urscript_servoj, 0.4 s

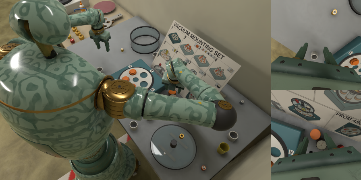R joints 86 80 -96 129 -136 83 26, 395 -347 57, 19 1 -98, 5 -100 0, 53. L joints 83 31 -74 103 120 -123 111, 482 126 115, 1 0 -100, 0 -100 0, 54. Torso joints 295. Base. Camera -178 -450 842, 51 29 -81, 43 -90 -6
servoj([1.5079, 1.4000, -1.6784, 2.2441, -2.3686, 1.4406, 0.4525]) # right
rq_move(131) # right
servoj([1.4414, 0.5467, -1.2995, 1.7910, 2.0917, -2.1533, 1.9391]) # left
rq_move(130) # left
set_torso([0.295])
set_base([0.000, 0.000, 0.0000])

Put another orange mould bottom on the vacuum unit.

servoj([1.4212, 1.4432, -1.7094, 2.2895, -2.5005, 1.2414, 0.5317]) # right
servoj([1.4411, 0.5460, -1.2995, 1.7890, 2.0910, -2.1535, 1.9380]) # left
set_base([0.000, 0.000, -0.0002])
